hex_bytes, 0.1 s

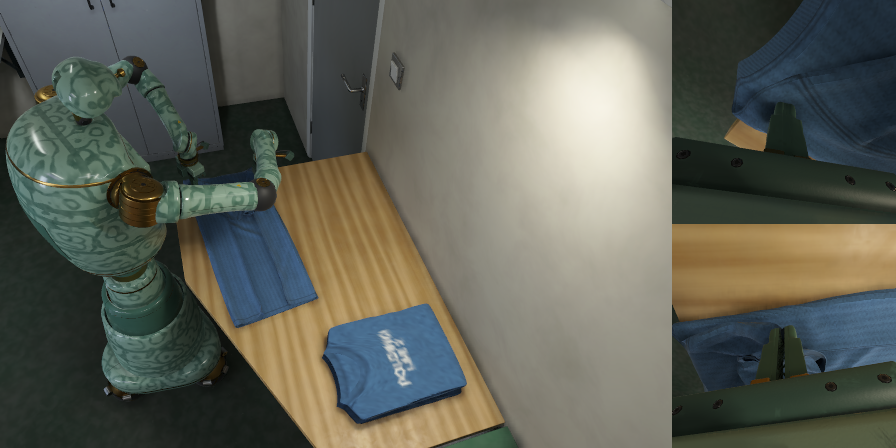R -176 1298 1238, 0 100 0, 49 0 -87, 4. L -454 1364 1297, -1 100 0, 71 1 -70, 0. Base. Camera 1381, 4 77 64, 100 -5 0

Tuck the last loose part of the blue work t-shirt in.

7F77DE79E800800800F21800800800800800800FFF800800800
